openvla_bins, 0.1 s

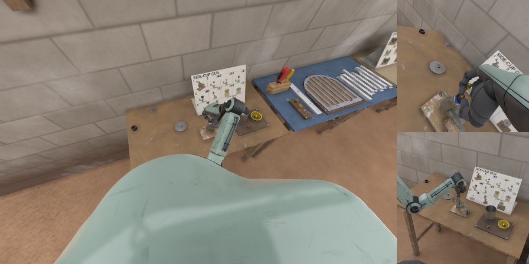R 80 -77 852, 0 49 87, -60 -69 39, 0, tips 16 42 130, 32 65 131, 8 54 85, -14 50 76. Base. Camera 863, 0 -49 -87

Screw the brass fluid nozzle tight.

128 128 128 128 128 128 1 129 128 128 128 128 128 128 128 128 128 128 128 128 128 128
